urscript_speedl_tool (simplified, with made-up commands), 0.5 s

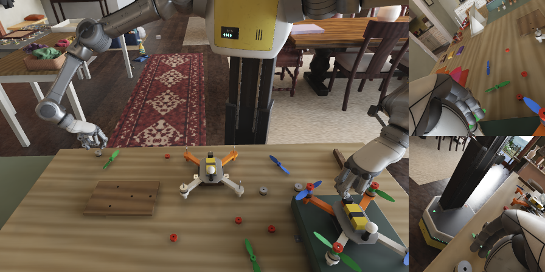R -495 660 840, 0 100 0, 99 0 15, 41, tips 14 22 134, 26 79 135, 7 79 135, -11 44 71. L 359 493 432, 0 100 -1, 88 0 47, 31, tips 15 -27 134, 25 -74 135, 7 -74 135, -11 -44 71. Base. Camera 1532, -2 59 80, 100 3 0

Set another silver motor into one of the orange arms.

right: speedl(in_tool([-0.002, 0.003, 0.000, 0.00, 0.00, 0.00]), a=5)
right: rq_move(154)
right: set_thumb([0.000, 0.000, 0.000])
right: set_index([0.000, 0.000, 0.000])
right: set_middle([0.000, 0.000, 0.000])
right: set_ring([0.000, 0.000, 0.000])
left: speedl(in_tool([0.000, 0.000, 0.000, 0.00, 0.00, 0.00]), a=5)
left: rq_move(180)
left: set_thumb([0.000, 0.000, 0.000])
left: set_index([0.000, 0.000, 0.000])
left: set_middle([0.000, 0.000, 0.000])
left: set_ring([0.000, 0.000, 0.000])
set_base([0.000, 0.000, 0.000])
